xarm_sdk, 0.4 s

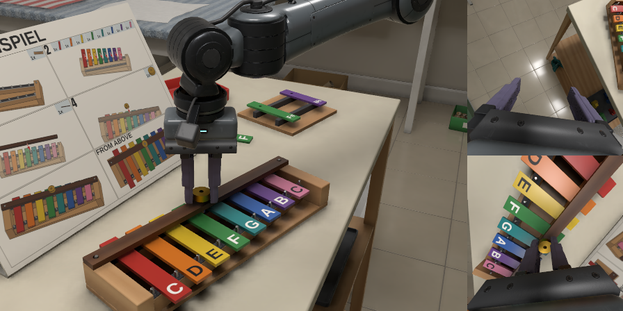R 597 -334 70, 0 0 -100, 76 -65 0, 24. L 456 93 164, 40 -15 -91, -26 -97 5, 94. Base. Camera 1030 160 474, -63 -62 -47, -71 70 2
right.set_servo_cartesian([597.5, -334.1, 69.8, 180.0, 0.3, 49.4])
right.set_gripper_position(219)
left.set_servo_cartesian([456.4, 92.9, 164.1, 177.1, -24.9, -13.7])
left.set_gripper_position(850)
base.move(0.0, 0.0, 0.0)

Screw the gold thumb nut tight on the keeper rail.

right.set_servo_cartesian([598.8, -332.6, 70.8, 179.7, 0.1, -0.7])
right.set_gripper_position(2)
left.set_servo_cartesian([456.5, 93.4, 164.2, 177.1, -24.9, -13.7])
